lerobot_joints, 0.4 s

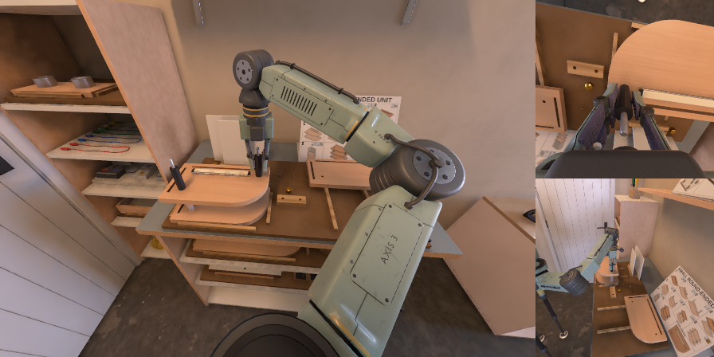R joints 44 110 -68 98 114 -107 -127, 679 75 176, 0 0 -100, -16 99 0, 22. Torso joints 599. Base. Head 5 40. Camera 241 7 488, 76 7 -64, 9 -100 0
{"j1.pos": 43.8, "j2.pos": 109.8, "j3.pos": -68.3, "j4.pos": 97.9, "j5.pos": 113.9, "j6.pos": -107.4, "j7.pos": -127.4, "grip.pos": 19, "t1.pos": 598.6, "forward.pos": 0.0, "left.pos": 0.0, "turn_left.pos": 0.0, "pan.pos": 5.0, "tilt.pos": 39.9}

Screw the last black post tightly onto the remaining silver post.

{"j1.pos": 46.5, "j2.pos": 115.9, "j3.pos": -73.0, "j4.pos": 98.1, "j5.pos": 118.8, "j6.pos": -101.3, "j7.pos": -75.1, "grip.pos": 0, "t1.pos": 598.6, "forward.pos": -0.2, "left.pos": 0.0, "turn_left.pos": 0.0, "pan.pos": 5.0, "tilt.pos": 39.9}
